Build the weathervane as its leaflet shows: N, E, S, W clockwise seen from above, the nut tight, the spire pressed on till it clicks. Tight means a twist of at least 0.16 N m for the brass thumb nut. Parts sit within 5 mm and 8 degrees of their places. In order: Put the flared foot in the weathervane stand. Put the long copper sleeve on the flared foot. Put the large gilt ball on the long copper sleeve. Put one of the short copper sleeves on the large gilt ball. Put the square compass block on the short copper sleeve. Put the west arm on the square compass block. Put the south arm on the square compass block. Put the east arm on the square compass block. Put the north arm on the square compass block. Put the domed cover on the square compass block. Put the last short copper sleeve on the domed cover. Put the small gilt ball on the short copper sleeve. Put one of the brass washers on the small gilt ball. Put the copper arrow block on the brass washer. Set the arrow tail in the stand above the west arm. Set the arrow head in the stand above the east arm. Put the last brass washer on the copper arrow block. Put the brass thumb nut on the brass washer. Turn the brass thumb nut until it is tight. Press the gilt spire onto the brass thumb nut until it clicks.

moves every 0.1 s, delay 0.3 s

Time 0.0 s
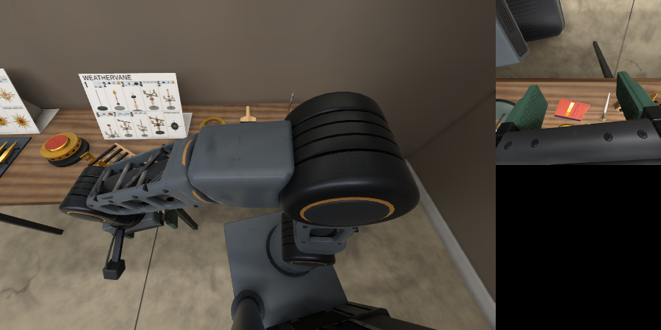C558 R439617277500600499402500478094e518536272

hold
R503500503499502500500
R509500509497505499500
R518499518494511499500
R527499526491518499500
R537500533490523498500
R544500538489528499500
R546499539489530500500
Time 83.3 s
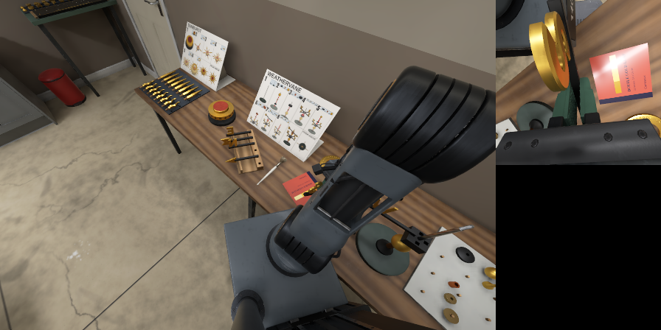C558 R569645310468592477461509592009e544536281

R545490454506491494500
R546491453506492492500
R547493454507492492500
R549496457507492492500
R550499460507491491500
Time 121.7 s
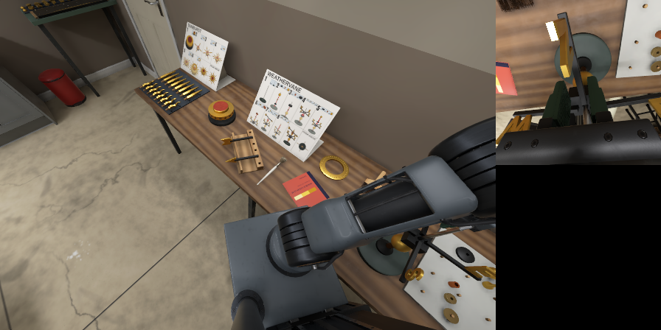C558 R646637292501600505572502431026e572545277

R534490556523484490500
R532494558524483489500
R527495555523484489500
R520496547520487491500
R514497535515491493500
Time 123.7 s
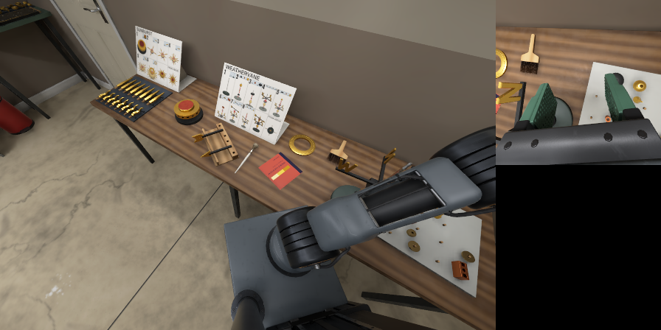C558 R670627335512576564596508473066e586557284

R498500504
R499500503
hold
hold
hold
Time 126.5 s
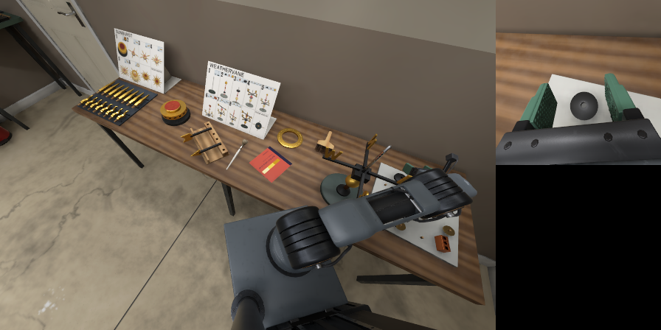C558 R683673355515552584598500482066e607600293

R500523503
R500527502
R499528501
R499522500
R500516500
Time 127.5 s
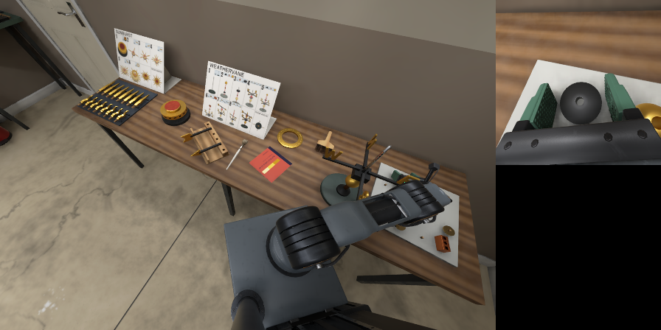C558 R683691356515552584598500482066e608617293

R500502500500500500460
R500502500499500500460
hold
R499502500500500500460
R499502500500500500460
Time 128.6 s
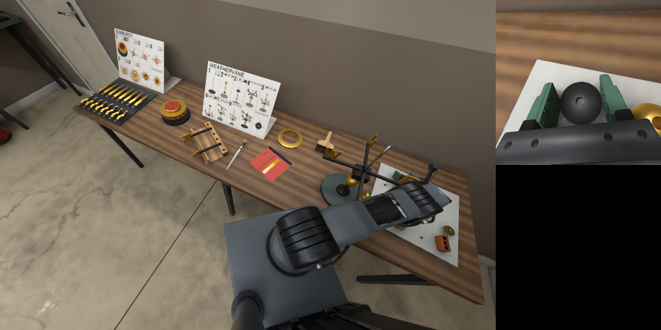C558 R683691356515552584598500482055e608617293

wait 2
R500498500
R500494500
R500482500
R498470499500499500500
R492457497499497502500
R485450494498495504500
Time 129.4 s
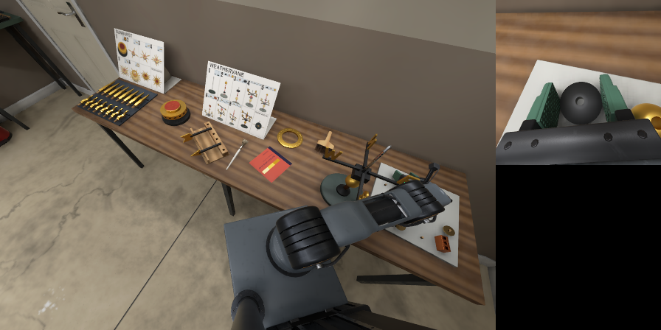C558 R683689356515552584598500482055e608613293

R476447491498493505500
R467446488497490506500
R462446485496489506500
R460449484496490506500
R458451483497491504500
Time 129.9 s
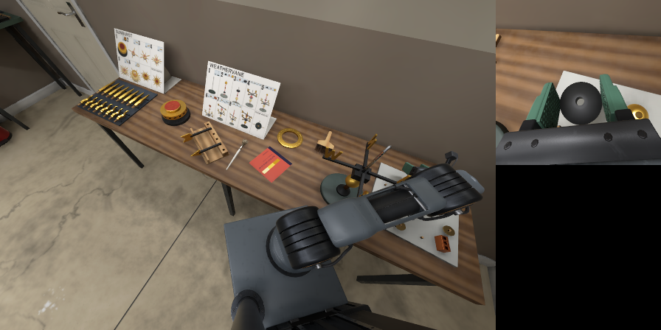C558 R675664353506555583599505490055e603585291

R458452481497491502500
R456452479498490500500
R455454478499490499500
R455457477500491498500
R454458476501492497500
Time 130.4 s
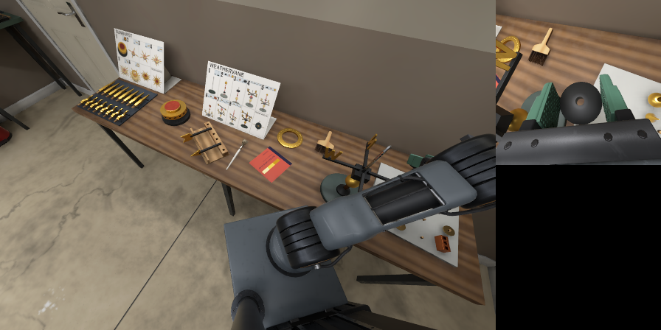C558 R653635343488560579599511507055e586557284

R453459476503494496500
R452461478505495496500
R454467483505496497500
R460474488505497499500
R471482493505498500500
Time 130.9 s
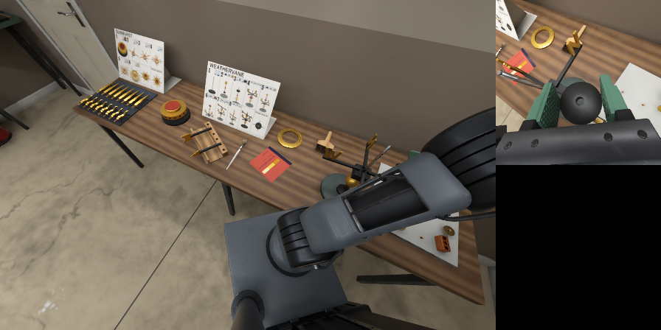C558 R628612331482559579598504520055e560539276

R482489497504498500500
R491495500502499500500
hold
R500500500
hold
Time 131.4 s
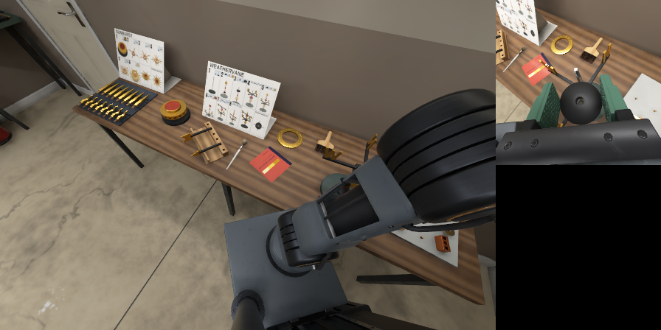C558 R611601326480552583597499523055e546535273

hold
R499500504
R498501509
R497501516
R496502521
R495503523
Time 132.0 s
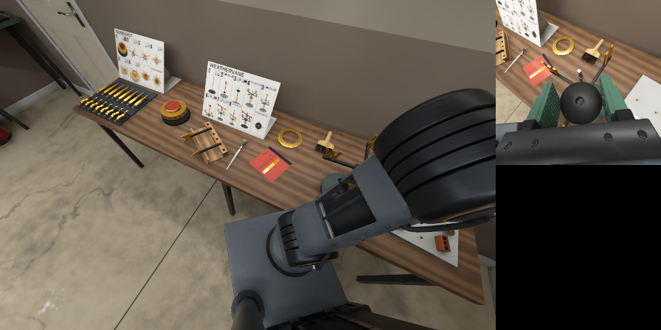C558 R611601327480552583597499523055e545535273

R494504521
R496505515
R498507509
R499510504
R500515501
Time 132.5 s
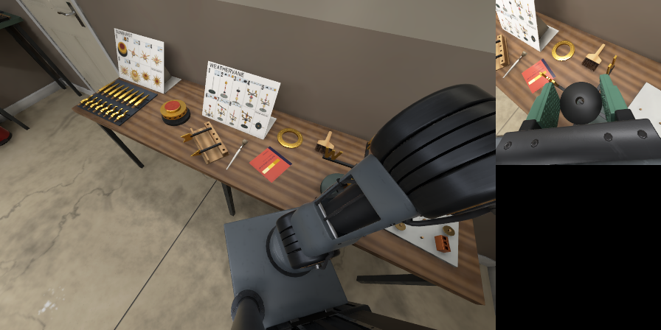C558 R608603338480552583597500524055e546536275

R501521500
R501528500
R501537501
R502545500
R502546499
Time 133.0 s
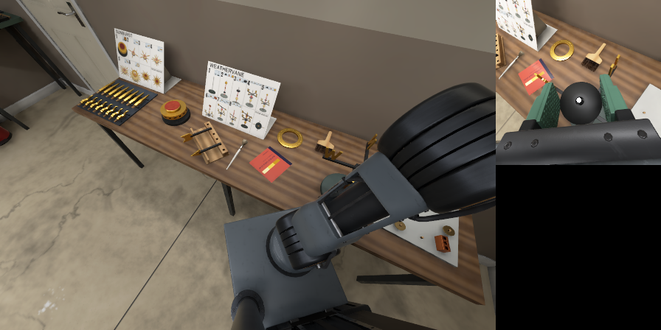C558 R608612340480552583597500523055e552537277

R501544499
R501537499
R501527499
R501515499
R501507499
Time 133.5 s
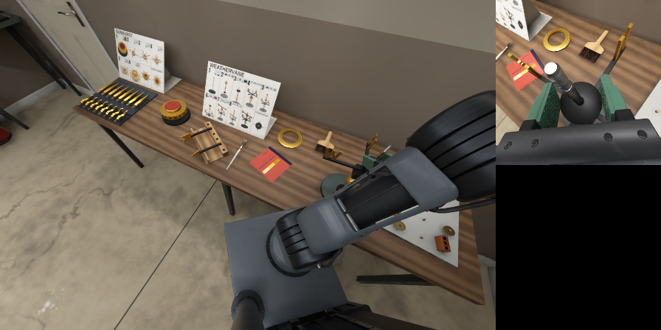C558 R608636340480552583597500523055e568544282

hold
hold
R501499500500500500516
hold
hold
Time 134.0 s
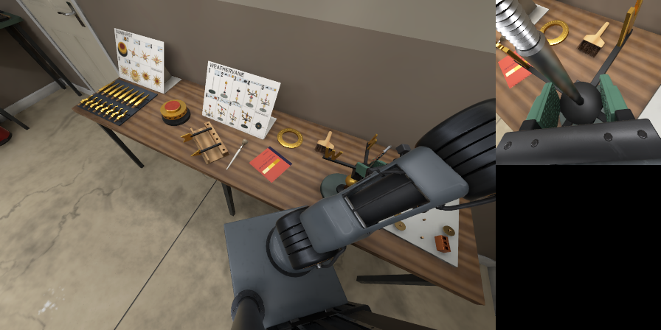C558 R608642340480552583597500523055e571545283

hold
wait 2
R499500500
hold
R500500500
hold
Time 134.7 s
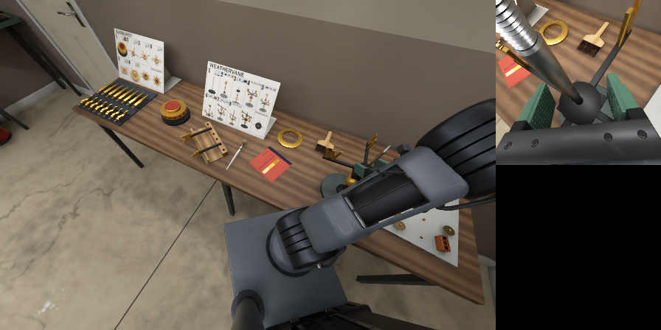C558 R608642340481552583597500523071e571545283

hold
R501498496
R503495491
R505492483
R507490476500500500467
R511493470499501502500
R515499466498503504500
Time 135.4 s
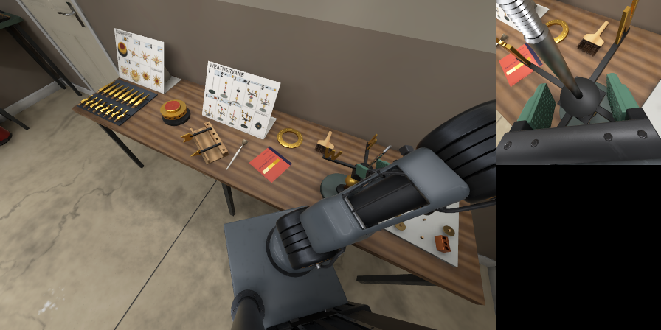C558 R609640336481552583597500523071e570545281

R520511465497505506500
R525523468495507507500
R531532475494508506500
R536537484494509505500
R542537496494508502500
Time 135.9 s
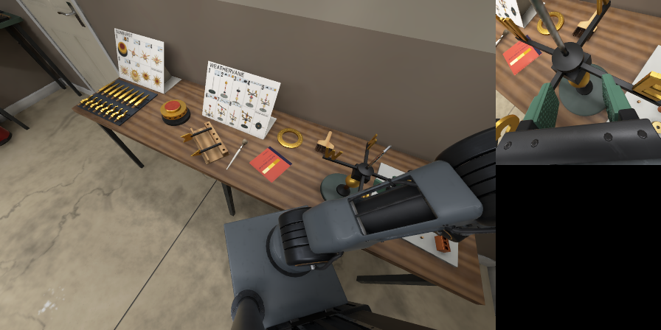C558 R619643317482555582598508516051e576547273

R547535506493507498500
R549531513493506495500
R550529518494505494500
R548529520494505494500
R543529519495505493500
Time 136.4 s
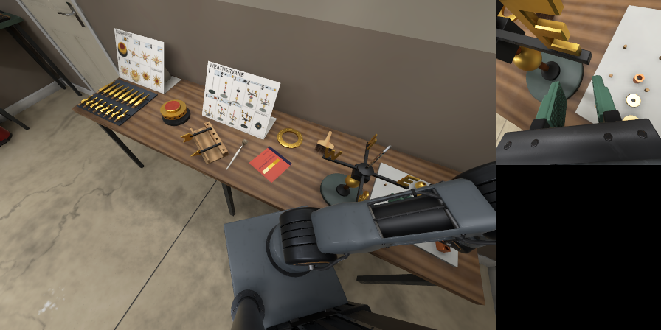C558 R642662316492563577599511501038e593563274

R534528516496505494500
R524526511497504496500
R512520507498502497500
R504514503
R501507501
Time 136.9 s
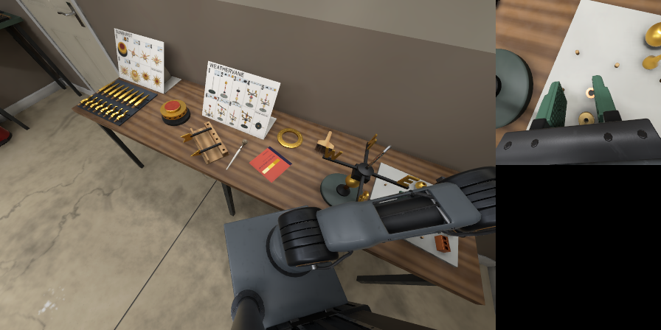C558 R663678325504570571600501493038e603580280

hold
hold
hold
hold
R500503501
R501507501
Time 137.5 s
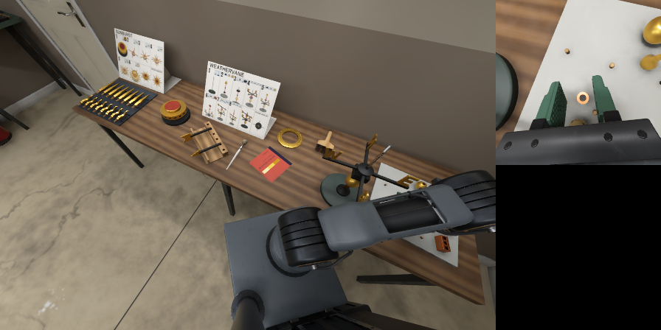C558 R664682325506570571600500492038e604583281

R502511501
R501514501
R500514501
R500511501
R501507501
R500504500
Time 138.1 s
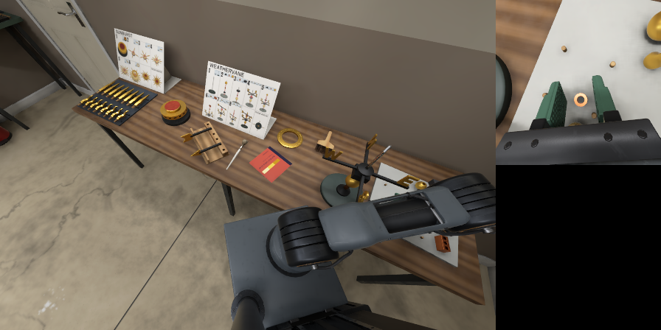C558 R664687326505570571600500492038e606588282

hold
hold
R500500500500501500463
hold
hold
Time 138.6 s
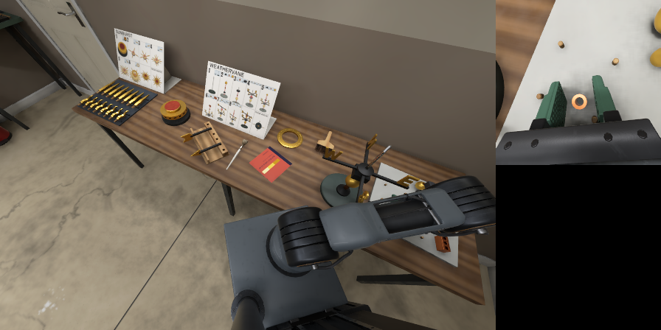C558 R664690326506570571600500492038e607590282

hold
hold
hold
hold
hold
